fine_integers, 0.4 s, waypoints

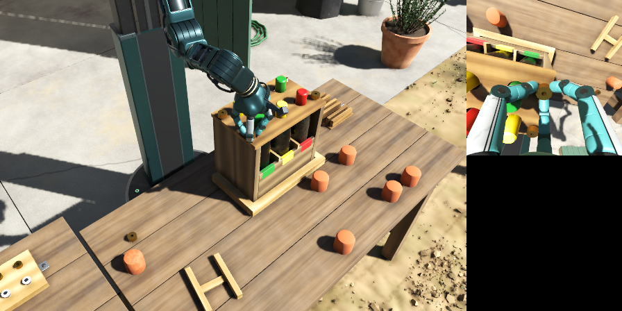R 540 39 293, 1 0 -100, -10 -99 0, 23, tips 0 -21 151, 16 10 151, -17 10 152. Base. Camera 1212 -408 1037, -60 35 -72, 51 86 0
53951,3946,29254,-31364,1595,-102,2286,0,-2063,15135,1646,950,15121,-1694,978,15155,0,0,0

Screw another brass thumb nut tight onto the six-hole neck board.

53972,3957,29280,-30117,8958,-57,786,0,-1536,14980,977,568,14824,-931,499,14771,-8,0,2
